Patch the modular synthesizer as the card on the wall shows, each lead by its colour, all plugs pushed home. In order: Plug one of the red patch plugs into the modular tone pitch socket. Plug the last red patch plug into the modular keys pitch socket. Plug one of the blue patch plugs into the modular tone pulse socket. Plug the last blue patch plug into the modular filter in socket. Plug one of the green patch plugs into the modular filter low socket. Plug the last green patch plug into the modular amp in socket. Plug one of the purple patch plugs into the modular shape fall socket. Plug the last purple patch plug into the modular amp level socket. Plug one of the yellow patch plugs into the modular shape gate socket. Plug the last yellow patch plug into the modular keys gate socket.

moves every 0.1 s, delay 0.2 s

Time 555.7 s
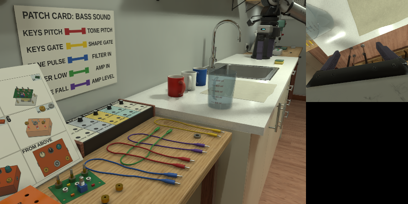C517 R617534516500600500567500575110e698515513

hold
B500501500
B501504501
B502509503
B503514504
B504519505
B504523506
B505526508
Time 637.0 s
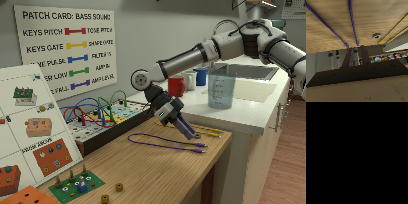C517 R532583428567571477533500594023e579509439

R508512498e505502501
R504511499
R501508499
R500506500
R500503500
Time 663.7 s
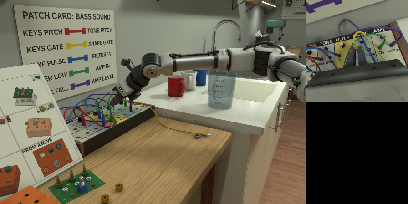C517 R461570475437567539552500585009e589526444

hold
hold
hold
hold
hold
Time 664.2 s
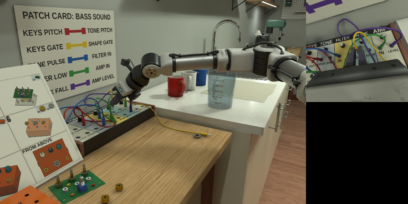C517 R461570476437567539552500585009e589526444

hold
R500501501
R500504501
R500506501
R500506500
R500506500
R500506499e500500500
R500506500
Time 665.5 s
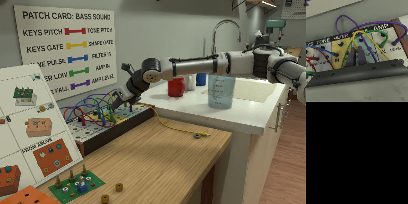C517 R461575476436567539552500585009e588528444

R500512500
R500513500
R499513501
R499510501
R499509501
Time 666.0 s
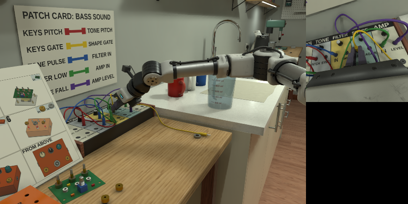C517 R461576476436566539552500585009e589530444

R499506501
R499504501
R499501501
R499499501
hold
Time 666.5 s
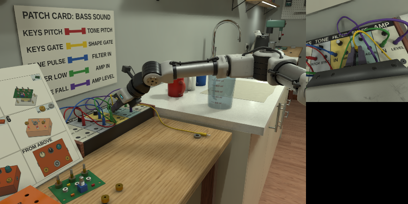C517 R461576476436566539552500585009e589530444

hold
hold
R499499500501500500514
hold
hold
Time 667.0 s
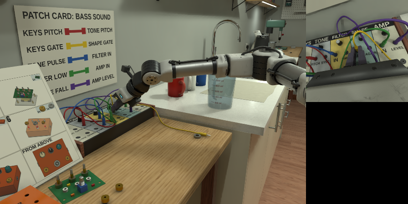C517 R461576476437567538552500585009e588529444

hold
hold
hold
hold
hold
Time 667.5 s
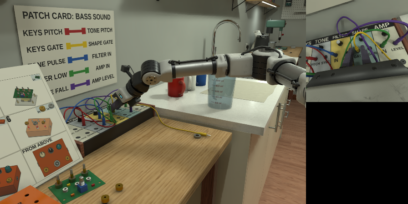C517 R461576476437567539552500585023e588529444

R505492498e506491499
R510483494499500499500
R517476491496500494500
R522475488493499487500
R530474485489498479500
R538474481487497474500e496464492
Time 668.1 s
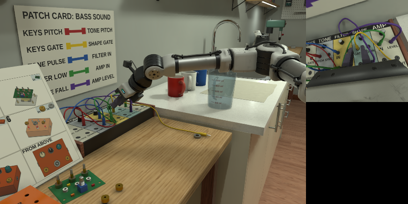C517 R466569473440571537552500585023e591521443

R547478478485497472500e495467492
R552484478484497471500e496474492
R556492479484497470500e496486495
R558498479484497470500e495494498
R559505480484498470500e496498499
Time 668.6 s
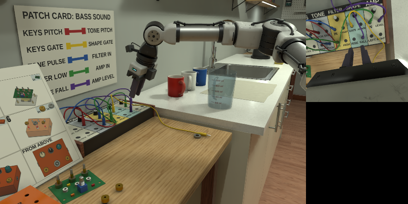C517 R490559463482598513546496589023e590507440

R559510482484498470500e495500500
R556517483484497470500e493504501
R553522484484497470500e491509503
R546529486485497471500e485509502
R538532489486498473500e478503500
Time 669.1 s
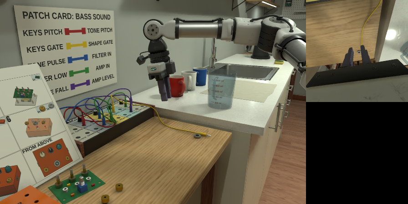C517 R516563455527596491541497591023e588508440

R527531491488498476500e474505499
R519526494491498481500e472505499
R512522496494499488500e481508500
R508515499497500494500e491507501
R504510499e497505501
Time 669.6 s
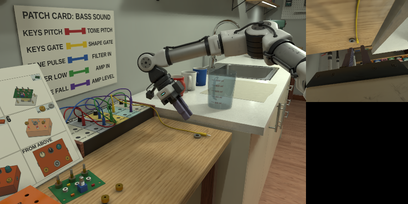C517 R532578451563574475537500593023e578511439

R502505499500499499500
hold
R500501500500500500500
hold
hold
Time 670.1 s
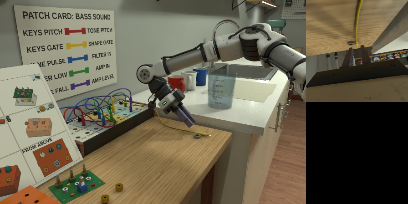C517 R533582450566571475536500593023e577512440

hold
R507500498500501500500
R514501495500502500500
R522502492500503500500
R525504490500503500500
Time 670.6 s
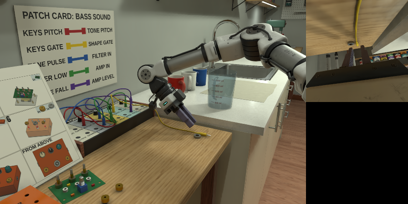C517 R536582450565571473538500593023e580512440

R524509491500503500500
R518513493500503500500e516500501
R511515496e507504502
R505512498500500500500e501505502
R502508502500496500500e498503501
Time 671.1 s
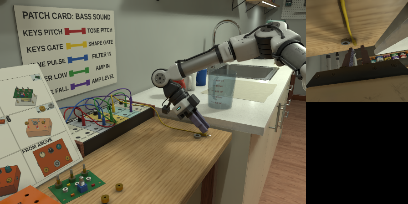C517 R546587446564571471542500591023e589511441

R502503506500491500500
R502500508500487500500
R502499509500485500500
R502499508500484500500
R501500508500484500500
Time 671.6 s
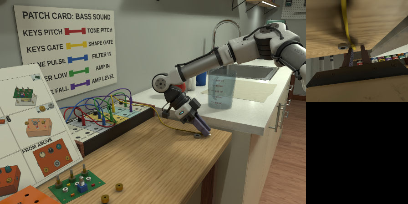C517 R547589449568571483524500597023e588511441

R501500507500485500500
R500500506500488500500e496495498
hold
R500500501500498500500
hold
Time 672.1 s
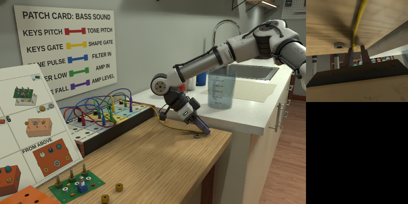C517 R547589452571571496505500600023e587509440

hold
hold
hold
R498500499500504500494
R496501497500509500500
